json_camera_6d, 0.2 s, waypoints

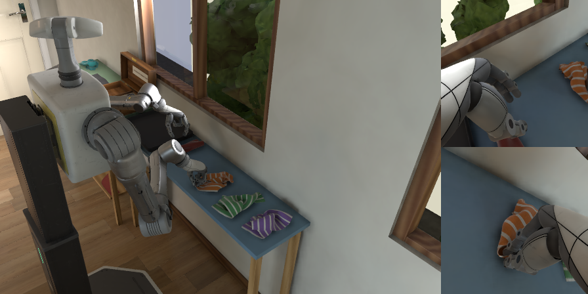R -105 159 1764, -2 83 56, 96 -14 24, 0, tips 17 39 136, 26 53 135, 8 54 136, -11 44 68. L -196 -60 1844, 11 96 27, -92 20 -34, 40, tips 14 -23 134, 26 -79 135, 7 -79 135, -11 -44 71. Base. Camera 1137, 3 -83 -56
{"right": {"position": [-0.105, 0.159, 1.764], "rotation": [-0.277, -0.542, 0.793, 0.961, -0.140, 0.240], "gripper": 0.000, "thumb": [0.017, 0.039, 0.136], "index": [0.026, 0.053, 0.135], "middle": [0.008, 0.054, 0.136], "ring": [-0.011, 0.044, 0.068]}, "left": {"position": [-0.196, -0.060, 1.844], "rotation": [0.377, 0.210, -0.902, -0.920, 0.199, -0.338], "gripper": 0.040, "thumb": [0.014, -0.023, 0.134], "index": [0.026, -0.079, 0.135], "middle": [0.007, -0.079, 0.135], "ring": [-0.011, -0.044, 0.071]}, "base": [0.000, 0.000, 0.000]}

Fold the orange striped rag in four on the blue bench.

{"right": {"position": [-0.105, 0.161, 1.763], "rotation": [-0.277, -0.541, 0.794, 0.961, -0.138, 0.241], "gripper": 0.001, "thumb": [0.018, 0.057, 0.130], "index": [0.023, 0.045, 0.133], "middle": [0.006, 0.045, 0.132], "ring": [-0.011, 0.044, 0.065]}, "left": {"position": [-0.196, -0.060, 1.844], "rotation": [0.377, 0.210, -0.902, -0.920, 0.199, -0.338], "gripper": 0.040, "thumb": [0.014, -0.022, 0.134], "index": [0.026, -0.079, 0.136], "middle": [0.007, -0.079, 0.135], "ring": [-0.011, -0.044, 0.071]}, "base": [0.000, 0.000, 0.000]}
